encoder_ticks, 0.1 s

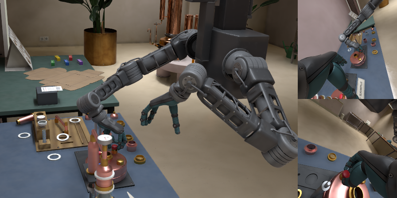R joints 60 12 -73 65 95 -99 -108, 469 -15 107, 0 1 -100, -94 35 0, 23, tips 15 28 125, 24 66 126, 6 66 125, -10 41 66. L joints 5 58 16 131 89 -91 -17, 390 300 332, 0 0 -100, -58 82 0, 96, tips 15 12 123, 21 -106 124, 4 -106 125, -13 -107 122. Torso joints 346. Base. Camera 839 1360 851, -33 -88 -35, -94 33 5
2734,2188,1219,2790,3128,926,816,23,15,28,125,24,66,126,6,66,125,-10,41,66,2099,2703,2232,3539,3058,1017,1849,96,15,12,123,21,-106,124,4,-106,125,-13,-107,122,346,0,0,2048

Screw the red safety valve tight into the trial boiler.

2772,2146,1161,2742,3132,874,686,17,15,31,125,24,63,126,6,64,125,-10,40,65,2097,2701,2232,3539,3057,1018,1848,96,15,12,123,21,-106,124,4,-106,125,-13,-107,122,347,0,0,2048
